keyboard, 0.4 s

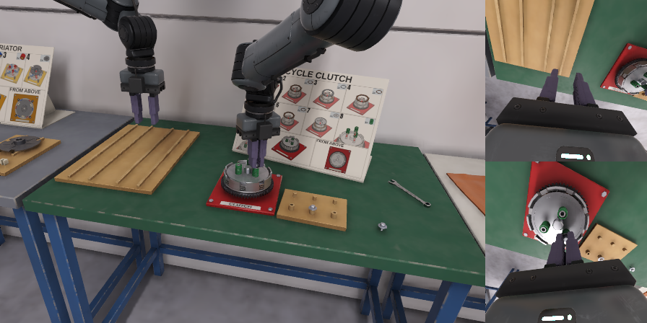R 46 388 750, 0 100 0, 93 0 36, 9. L -237 311 825, 0 100 0, 99 0 -12, 32. Base. Camera 488, 1 46 89, 100 -3 0

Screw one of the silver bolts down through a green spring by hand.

R> d1 s1 e24 x9
